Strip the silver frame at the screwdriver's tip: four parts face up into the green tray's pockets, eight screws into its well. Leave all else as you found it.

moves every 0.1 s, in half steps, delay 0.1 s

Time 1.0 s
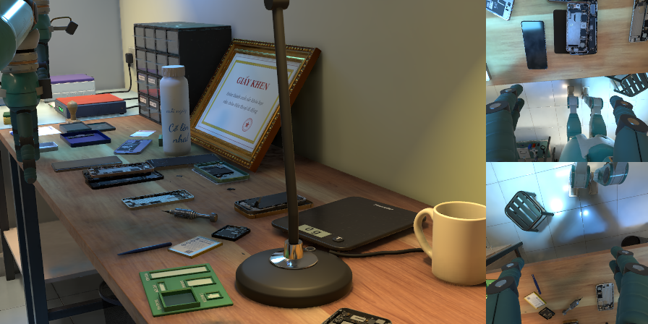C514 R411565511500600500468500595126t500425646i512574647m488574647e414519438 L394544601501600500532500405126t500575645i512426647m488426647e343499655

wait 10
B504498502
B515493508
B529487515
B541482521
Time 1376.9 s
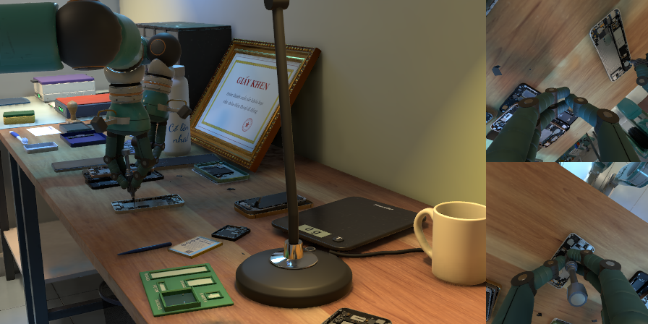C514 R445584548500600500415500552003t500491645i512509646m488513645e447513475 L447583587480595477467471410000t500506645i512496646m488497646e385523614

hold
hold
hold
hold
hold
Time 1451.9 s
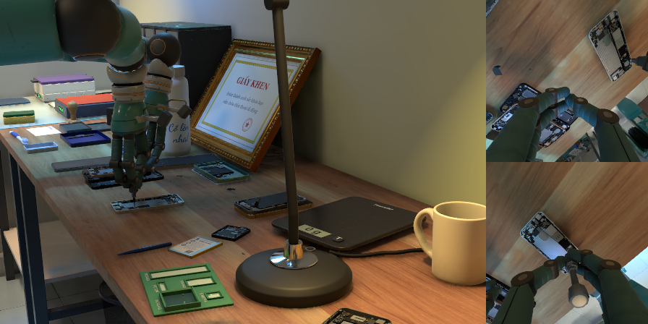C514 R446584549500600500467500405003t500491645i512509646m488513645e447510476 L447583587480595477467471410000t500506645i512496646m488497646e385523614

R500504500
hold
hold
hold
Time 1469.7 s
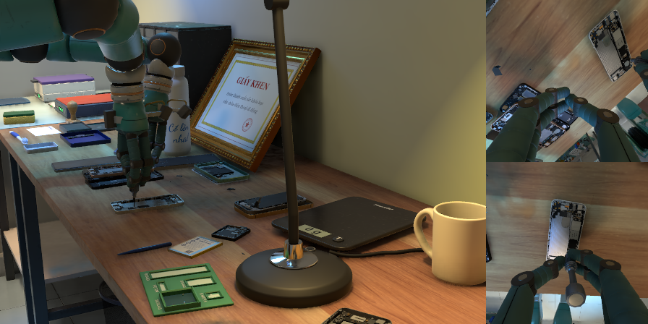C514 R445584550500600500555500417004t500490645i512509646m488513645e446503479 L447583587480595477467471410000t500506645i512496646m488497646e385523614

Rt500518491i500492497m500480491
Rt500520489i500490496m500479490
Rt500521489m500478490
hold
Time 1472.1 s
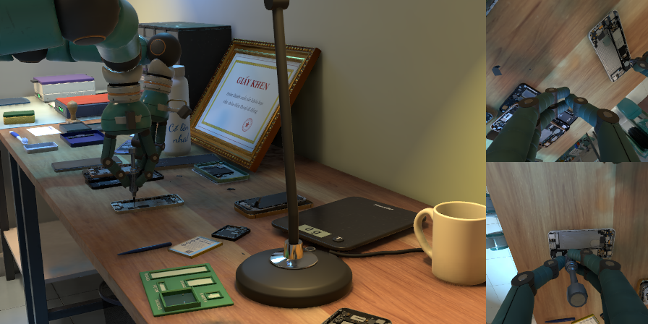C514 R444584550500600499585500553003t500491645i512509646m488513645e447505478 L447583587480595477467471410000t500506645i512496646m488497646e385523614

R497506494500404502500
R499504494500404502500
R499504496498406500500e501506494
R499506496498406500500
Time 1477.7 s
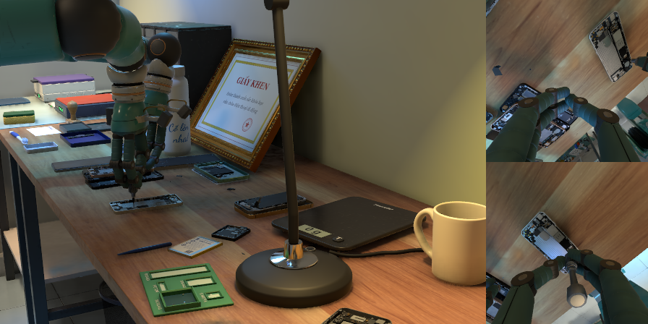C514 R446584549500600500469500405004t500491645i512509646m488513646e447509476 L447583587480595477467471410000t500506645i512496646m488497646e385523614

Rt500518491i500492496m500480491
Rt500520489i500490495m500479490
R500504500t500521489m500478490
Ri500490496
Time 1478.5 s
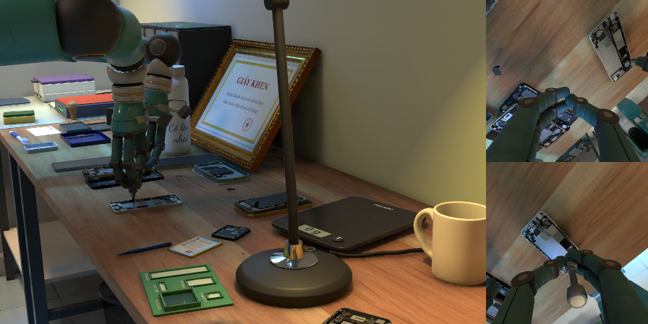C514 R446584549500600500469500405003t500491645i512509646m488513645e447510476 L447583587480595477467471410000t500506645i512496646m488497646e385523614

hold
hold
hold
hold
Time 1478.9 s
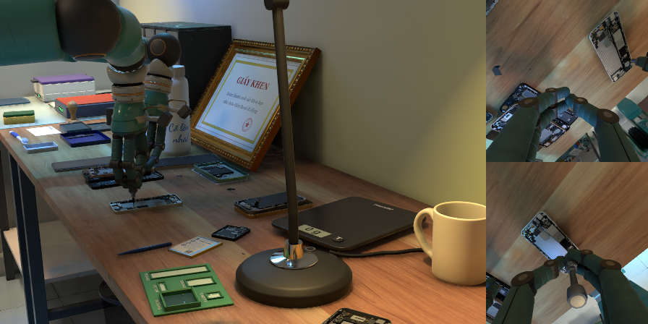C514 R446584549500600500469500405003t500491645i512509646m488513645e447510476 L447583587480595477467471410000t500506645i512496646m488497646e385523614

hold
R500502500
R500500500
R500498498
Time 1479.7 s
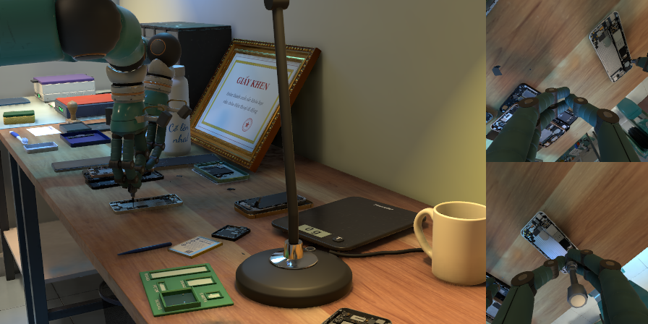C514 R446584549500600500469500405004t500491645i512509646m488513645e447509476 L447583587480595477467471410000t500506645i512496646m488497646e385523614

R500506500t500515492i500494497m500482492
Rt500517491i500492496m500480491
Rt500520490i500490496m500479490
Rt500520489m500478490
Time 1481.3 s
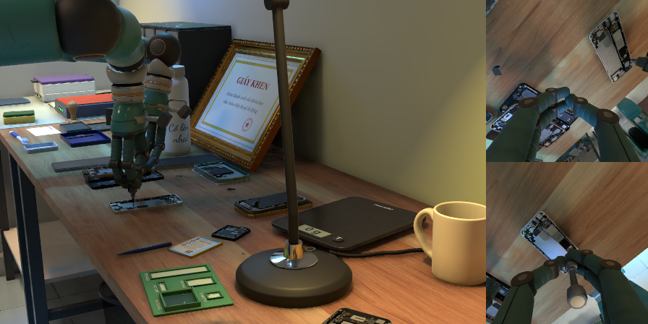C514 R446584549500600500469500405003t500491645i512509646m488513645e447510476 L447583587480595477467471410000t500506645i512496646m488497646e385523614

R500500500
R500498500
R500498500
Rt500515493i500494498m500482492
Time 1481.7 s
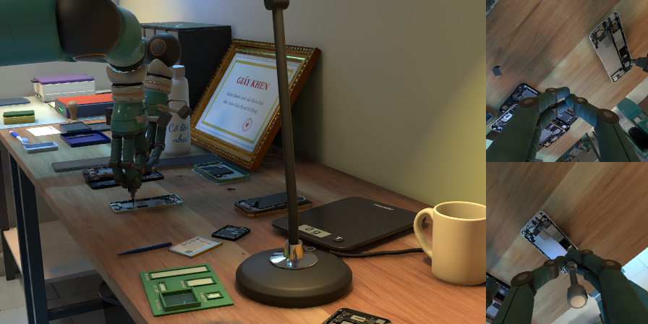C514 R446584549499600500469500405003t500491645i512509646m488513645e447510476 L447583587480595477467471410000t500506645i512496646m488497646e385523614

R498500500t500514494i500495499
R498502500i500495498
R500504500m500483493
R500504500
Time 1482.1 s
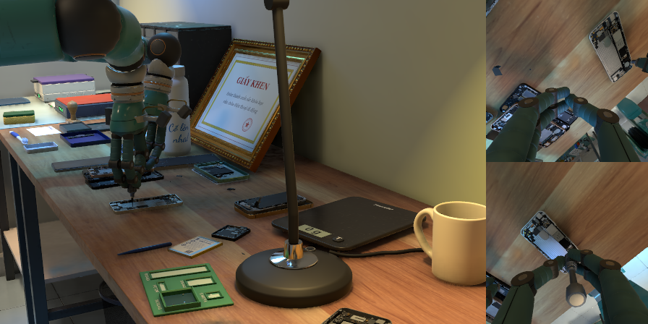C514 R446584549500600500469500405004t500490645i512509646m488513645e447510476 L447583587480595477467471410000t500506645i512496646m488497646e385523614

R500504500t500516492i500494497m500482492
Rt500518491i500492497m500480491
Rt500520489i500490496m500479490
Rt500521489m500478490
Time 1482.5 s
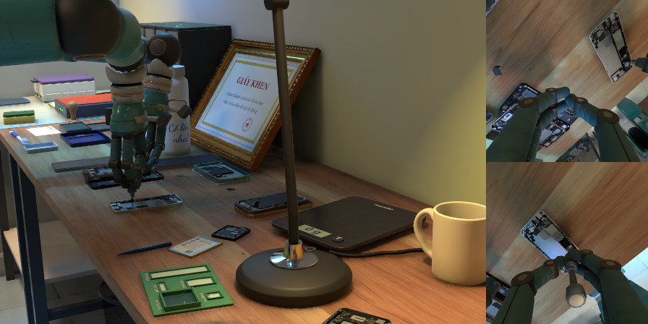C514 R446584549499600500469500405003t500491645i512509646m488513645e447510476 L447583587480595477467471410000t500506645i512496646m488497646e385523614

hold
hold
hold
hold
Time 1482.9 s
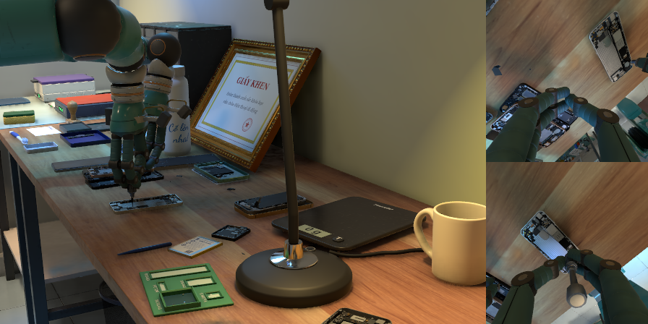C514 R446584549499600500469500405003t500491645i512509646m488513645e447510476 L447583587480595477467471410000t500506645i512496646m488497646e385523614

hold
hold
hold
hold
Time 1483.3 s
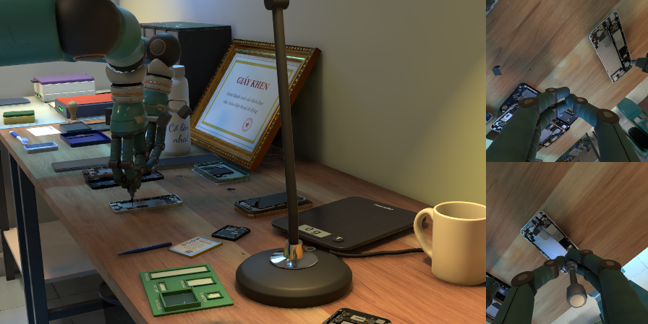C514 R446584549499600500469500405003t500491645i512509646m488513645e447510476 L447583587480595477467471410000t500506645i512496646m488497646e385523614

hold
hold
hold
R500502500
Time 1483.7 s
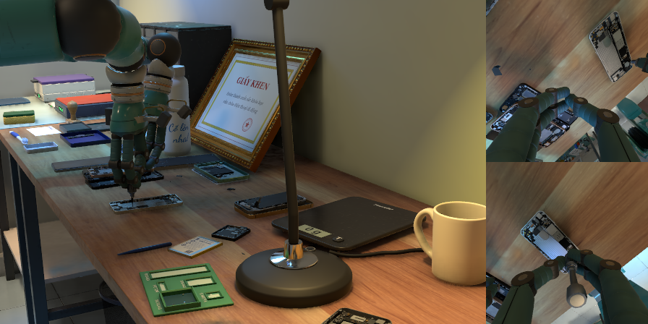C514 R446584549499600500469500405003t500491645i512509646m488513645e447510476 L447583587480595477467471410000t500506645i512496646m488497646e385523614

R500500500
R500498500
R500496500t500518491i500492497m500479491
R502492500t500514493i500495498m500482492
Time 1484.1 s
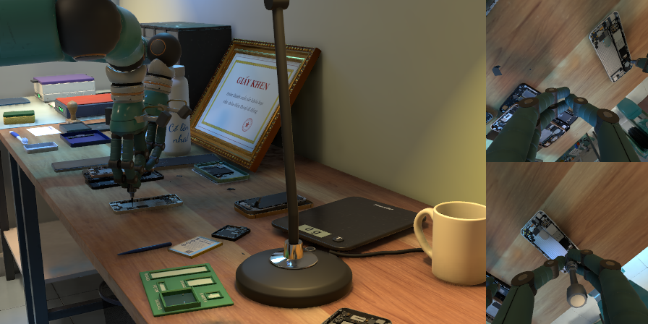C514 R446584549499600500469500405003t500491645i512509646m488513646e447510476 L447583587480595477467471410000t500506645i512496646m488497646e385523614

R500488500
R500486500500506500500e498482502
R500490498500542500500
R499496496500580500500
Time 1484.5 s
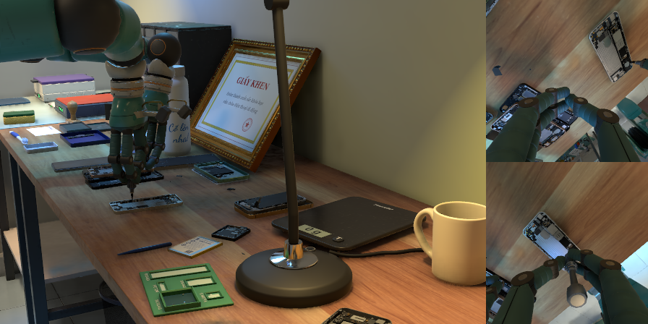C514 R446581549500600500464500407004t500491645i512509646m488513646e447508476 L447583587480595477467471410000t500506645i512496646m488497646e385523614

R499500496500600500500
R499500496500604500500t500516492i500493497m500481491
R497500496500604500500t500518490i500491496m500479490e500492498
R497500496500604500500t500521489i500489495m500477489
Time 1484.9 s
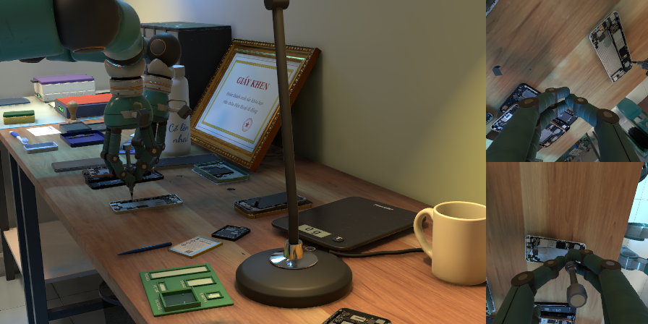C514 R445581548499600500411500454004t500491645i512509646m488513646e447507475 L447583587480595477467471410000t500506645i512496646m488497646e385523614

R498500498500604500500
R496500499500604500500e500494498
R496500499500604500500t500520489
R496500499500604500500
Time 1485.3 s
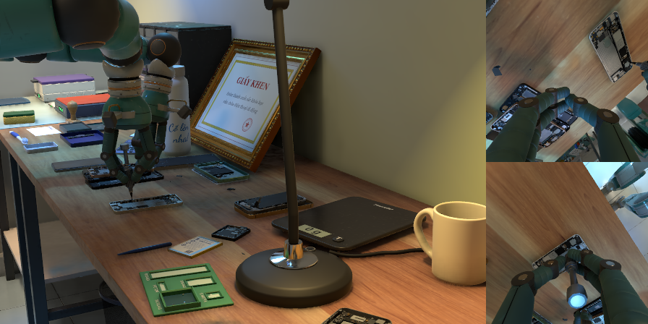C514 R445581548500600500407500537003t500491645i512509646m488513645e447506475 L447583587480595477467471410000t500506645i512496646m488497646e385524614

R496498501500604500500e498490502
R496500503500604500500
R497500505500604500500
R498502502500604500500e499494504
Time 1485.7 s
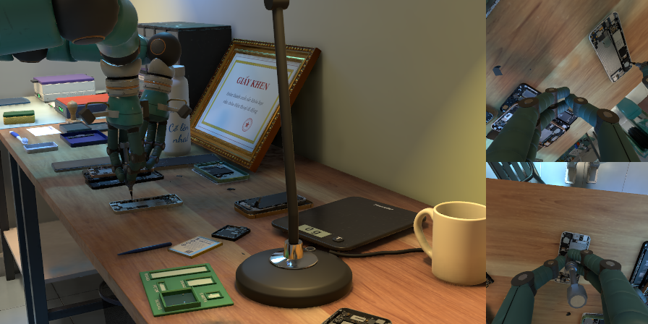C514 R444581548500600500450500587003t500491645i512509646m488513645e447504476 L447583587480595477467471410000t500506645i512496646m488497646e385523614

R498500502500602500500
R498498502500596500500
R498500502500562500500
hold
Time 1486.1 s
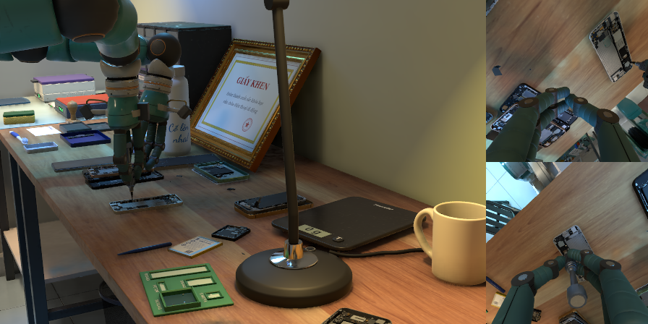C514 R444581548500600499521501598003t500491645i512509646m488513645e447504477 L447583587480595477467471410000t500506645i512496646m488497646e385523614

Rt500518491i500492497m500479491
Rt500514493i500495498m500482492
R500500500500500500500
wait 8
R498500502502544500500e499492504
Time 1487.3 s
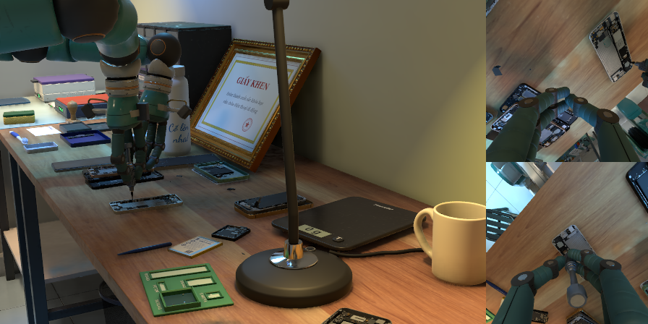C514 R444581549500600499523501597004t500491645i512509646m488513646e447504477 L447583587480595477467471410000t500506645i512496646m488497646e385523614

R498500502502586500500
R501498504500604500500t500515493i500494498m500481492
R503500504500606500500t500517491i500492497m500480491e499494504
R503500504500606500500t500519490i500490496m500478490
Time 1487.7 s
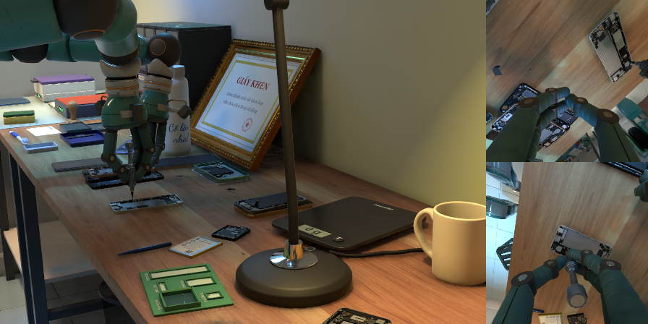C514 R443581549500600500574500568004t500491645i512509646m488513646e446503477 L447583587480595477467471410000t500506645i512496646m488497646e385523614

R503500504500604500500t500521489m500477489e498492502
R503498504500604500500
R504500501502606500500e498492502
R504500499502606500500
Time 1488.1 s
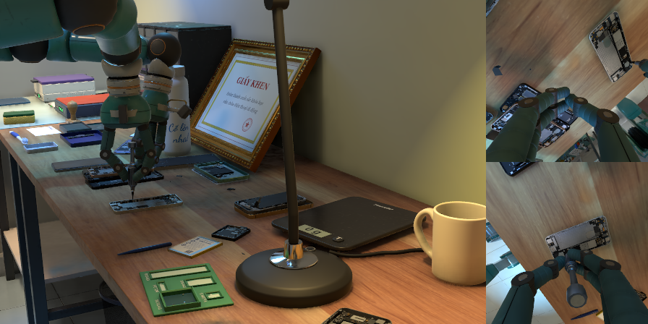C514 R444581550500600500599500487003t500491645i512509646m488513646e446501479 L447583587480595477467471410000t500506645i512496646m488497646e385523614

R504500499500604500500e498490500
R504500499500604500500
R504500501500598500500
R502504500500564500500
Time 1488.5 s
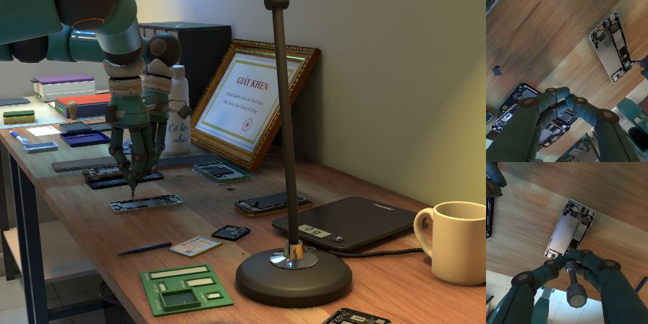C514 R445581550500600500564500423003t500491645i512509646m488513646e446499479 L447583587480595477467471410000t500506645i512496646m488497646e385523614

R502510498e499498506
R500512498t500518490i500492496m500479490
R500510500t500514493i500495498m500482492
R500508500
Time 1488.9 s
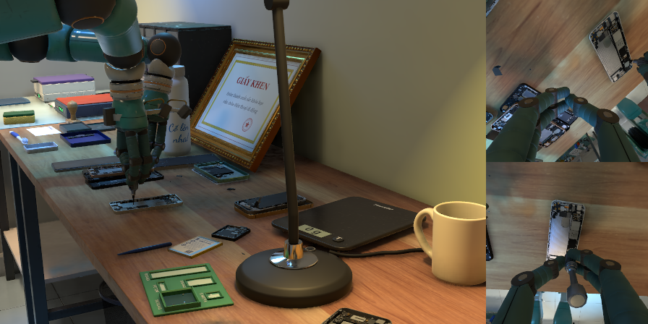C514 R445584550500600500555500417003t500491645i512509646m488513646e446500479 L447583587480595477467471410000t500506645i512496646m488497646e385523614

R500504500
R500504500
R500504500
Rt500515493i500494498
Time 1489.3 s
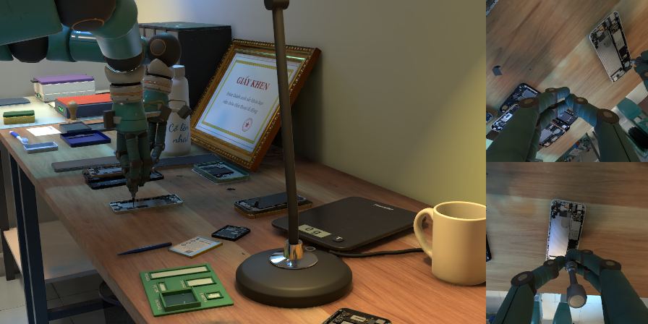C514 R445584550500600500555500417004t500490645i512509646m488513646e446500480 L447583587480595477467471410000t500506645i512496646m488497646e385523614

Rt500517491i500492497m500480491
Rt500520490i500490496m500478490
Rt500521489m500477489
hold
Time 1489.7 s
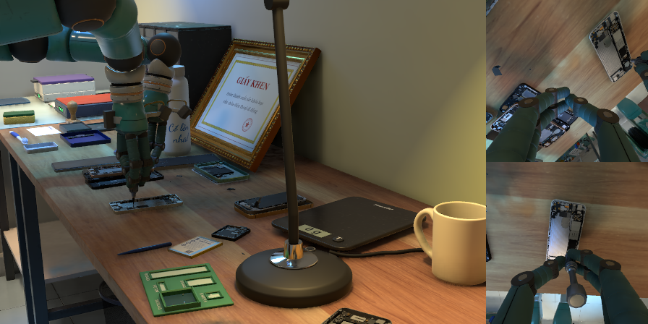C514 R445584550500600500555500417003t500491645i512509646m488513646e446500480 L447583587480595477467471410000t500506645i512496646m488497646e385523614

Rt500520489
hold
hold
hold
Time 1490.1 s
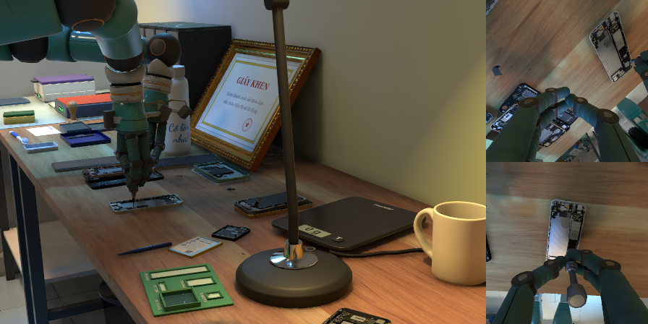C514 R445584550500600500555500417003t500491645i512509646m488513645e446500480 L447583587480595477467471410000t500506645i512496646m488497646e385523614

hold
hold
hold
hold
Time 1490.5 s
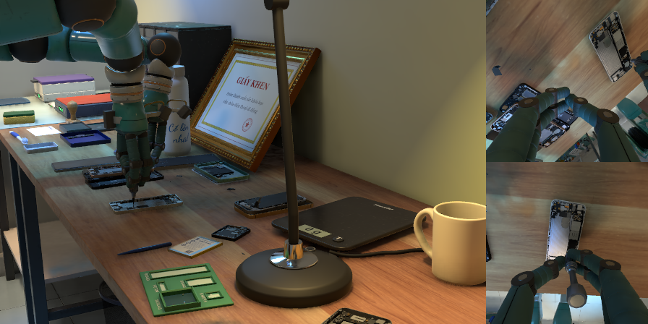C514 R445584550500600500555500417003t500491645i512509646m488513645e446500480 L447583587480595477467471410000t500506645i512496646m488497646e385523614

hold
R500500500
R500498500
R500498500
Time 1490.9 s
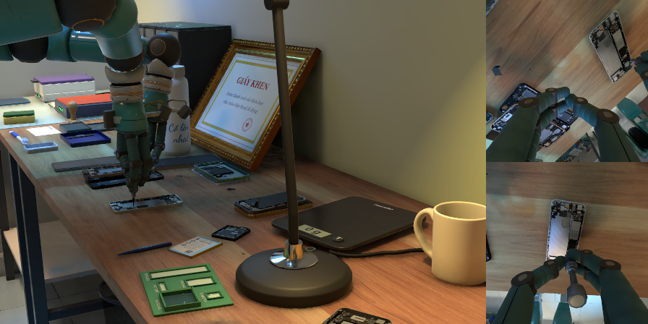C514 R445584550500600500555500417003t500491645i512509646m488513646e446500480 L447583587480595477467471410000t500506645i512496646m488497646e385523614

R498498500t500515493i500494498m500481492
R498500500t500514493i500495498m500482492
R500502500
R500504500
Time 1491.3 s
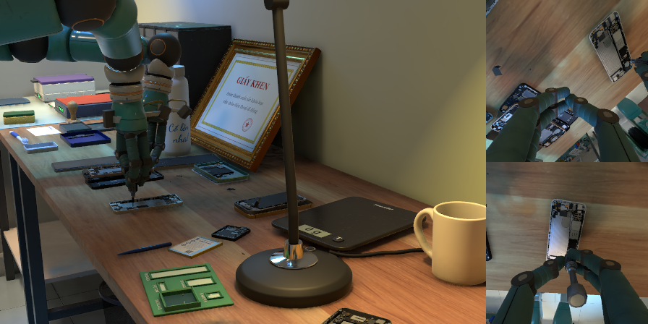C514 R445584550500600500555500417004t500490645i512509646m488513646e446500480 L447583587480595477467471410000t500506645i512496646m488497646e385523614

R500504500
Rt500515493i500494498
Rt500517491i500492496m500480490
R500504500t500519490i500490496m500478490
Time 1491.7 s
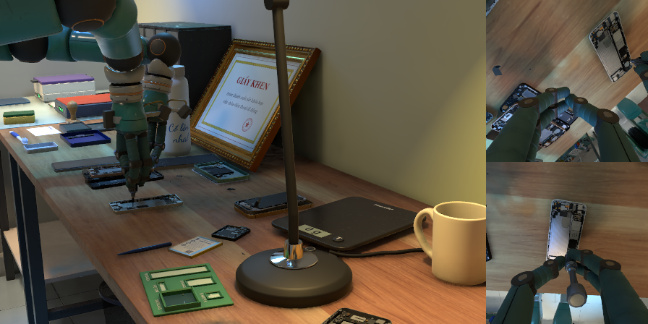C514 R445584550500600500555500417004t500491645i512509646m488513646e446500480 L447583587480595477467471410000t500506645i512496646m488497646e385523614

Rt500520489i500490495m500477489
Ri500490496
hold
hold
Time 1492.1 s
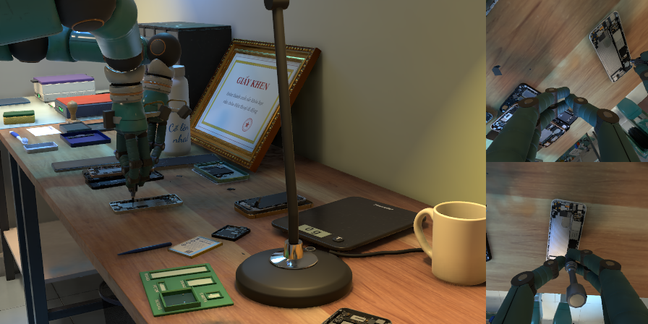C514 R445584550500600500555500417003t500491645i512509646m488513645e446500480 L447583587480595477467471410000t500506645i512496646m488497646e385523614

hold
hold
hold
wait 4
R500504500500474500500
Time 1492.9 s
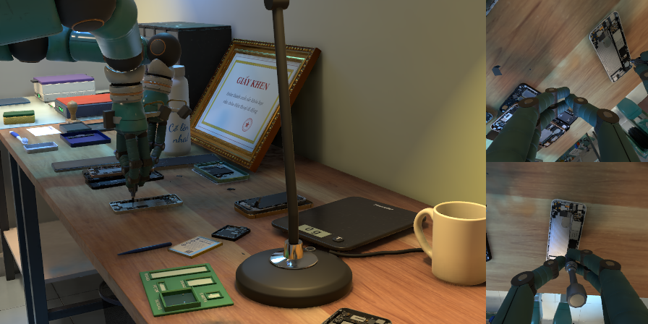C514 R445584550500600500555500417003t500491645i512509646m488513645e446500480 L447583587480595477467471410000t500506645i512496646m488497646e385523614

R498504500500446500500
R496504501500424500500
R496504501500410500500e500502502
R496504499500406500500
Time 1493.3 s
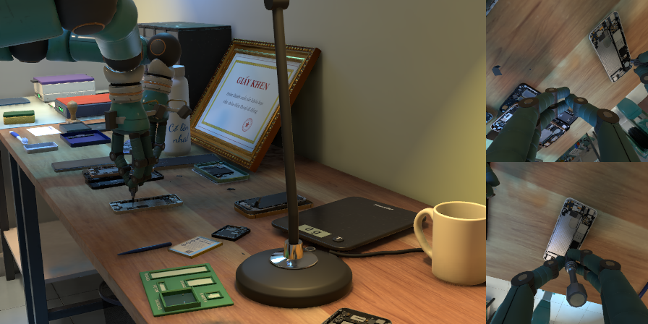C514 R445584550500600500580500440003t500491645i512509646m488513645e446501479 L447583587480595477467471410000t500506645i512496646m488497646e385523614

R496504499498406500500
R495504497498404500500
R495504497500404500500
R497504496500404500500e501506496
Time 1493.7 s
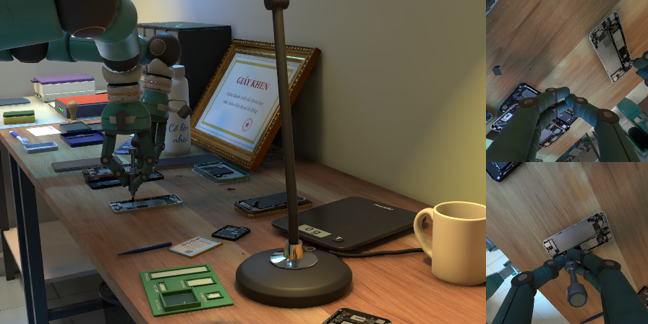C514 R444584550500600500599500513003t500491645i512509646m488513645e446503479 L447583587480595477467471410000t500506645i512496646m488497646e385523614

R497504496500404500500
R497504496498404500500
R499504494498406500500e501506496
R499504494498406502500
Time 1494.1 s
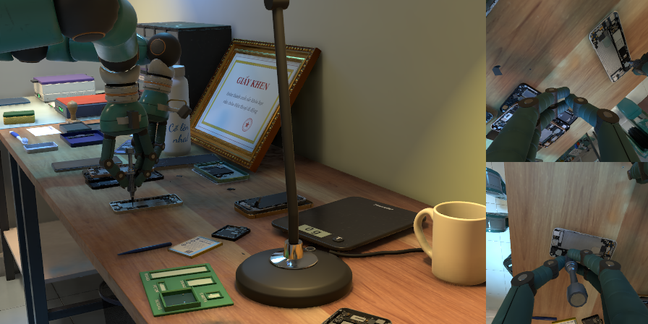C514 R443584549500600500568500574003t500491645i512509646m488513645e446504478 L447583587480595477467471410000t500506645i512496646m488497646e385523614

R501504496500404502500e501502494
R501504496500404500500
R501504496498412500500
R500504498498444500500
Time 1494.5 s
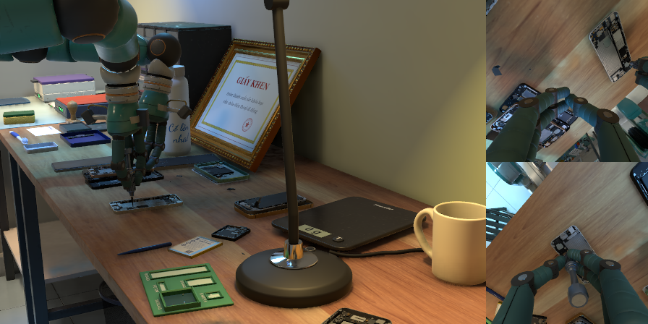C514 R443584549500600500514500599003t500491645i512509646m488513645e447504477 L447583587480595477467471410000t500506645i512496646m488497646e385523614

R500504498500478500500
hold
hold
hold
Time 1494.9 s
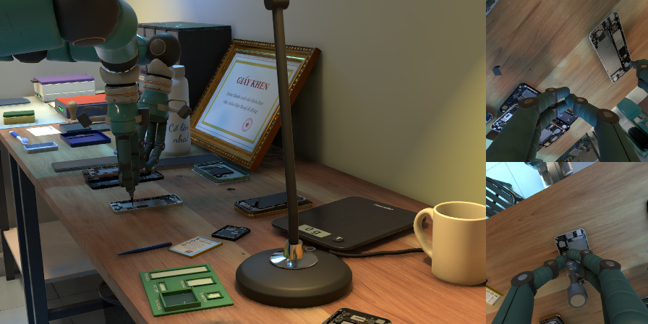C514 R443584548500600500489500599003t500491645i512509646m488513645e447505476 L447583587480595477467471410000t500506645i512496646m488497646e385523614

hold
hold
hold
hold
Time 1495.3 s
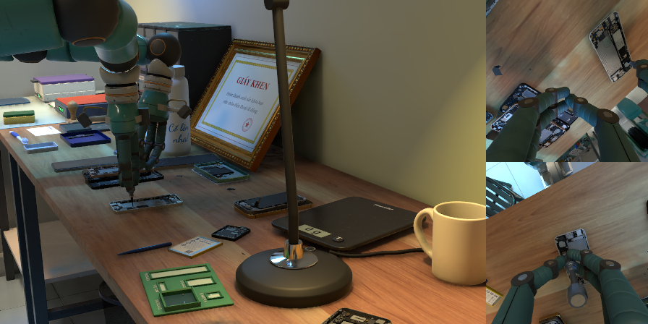C514 R443584548500600500489500599003t500491645i512509646m488513645e447505476 L447583587480595477467471410000t500506645i512496646m488497646e385523614

hold
hold
hold
hold
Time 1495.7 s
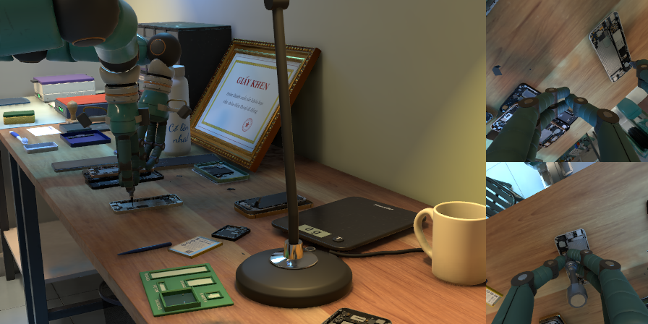C514 R443584548500600500489500599003t500491645i512509646m488513645e447505476 L447583587480595477467471410000t500506645i512496646m488497646e385523614

hold
R500504498500472500500
R502504498498442500500e500500500
R504504497498422500500
